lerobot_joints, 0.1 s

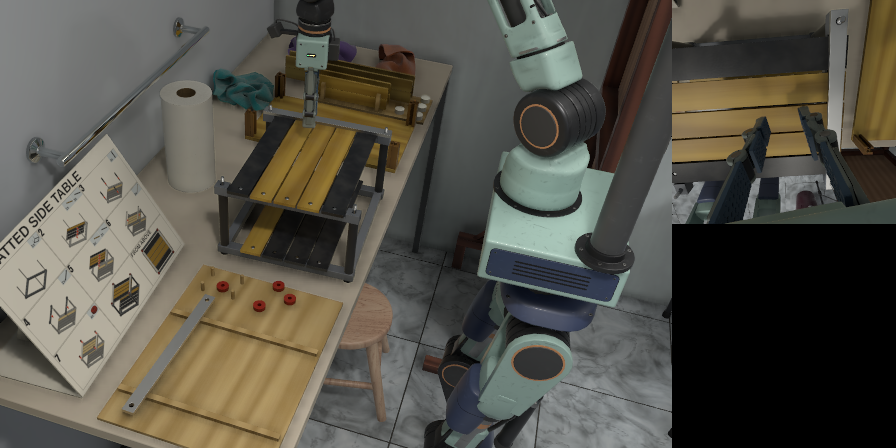R joints 34 35 12 97 -10 48 -29, 499 -216 245, 0 0 -100, 20 -98 0, 40. Torso joints 444. Camera 135 1094 1049, 17 -76 -63, -96 -27 7
{"j1.pos": 33.8, "j2.pos": 35.4, "j3.pos": 12.3, "j4.pos": 97.4, "j5.pos": -9.7, "j6.pos": 48.3, "j7.pos": -29.0, "grip.pos": 29, "t1.pos": 444.0}

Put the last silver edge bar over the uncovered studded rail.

{"j1.pos": 29.6, "j2.pos": 34.7, "j3.pos": 14.1, "j4.pos": 100.0, "j5.pos": -11.2, "j6.pos": 46.6, "j7.pos": -29.4, "grip.pos": 29, "t1.pos": 443.9}
